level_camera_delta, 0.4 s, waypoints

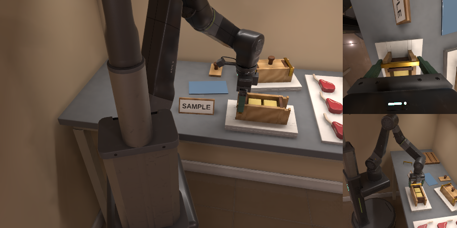R 230 620 838, -1 100 0, 22 0 97, 97. Base. Camera 704, -3 63 78, 100 4 0

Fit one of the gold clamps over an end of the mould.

R500501500501500500513 B500500500
